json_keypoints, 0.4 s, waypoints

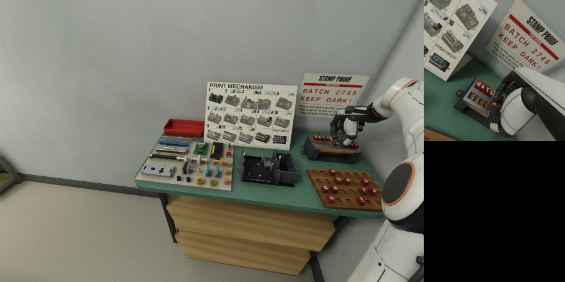R 728 -168 95, 0 0 -100, 99 13 0, 5, tips 24 47 155, 25 84 157, 9 64 89, -14 61 79, -31 59 72. Base. Camera 25 180 535, 77 22 -60, 28 -96 0
{"arm": {"points": [727.9, -167.5, 214.5, 715.8, -169.7, 94.5, 740.8, -166.3, 94.5], "thumb": [24.3, 47.4, 155.1], "index": [25.3, 83.9, 156.8], "middle": [9.5, 63.9, 89.4], "ring": [-14.1, 60.9, 79.2], "little": [-31.0, 59.0, 72.1]}, "base": [0.0, 0.0, 0.000]}

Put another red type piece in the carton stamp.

{"arm": {"points": [727.2, -168.6, 210.9, 717.3, -170.1, 90.9, 737.2, -168.0, 90.9], "thumb": [25.2, 51.8, 152.6], "index": [26.1, 79.2, 154.7], "middle": [9.5, 63.1, 89.2], "ring": [-14.3, 61.3, 78.9], "little": [-30.3, 59.0, 72.1]}, "base": [0.1, -0.2, 0.001]}
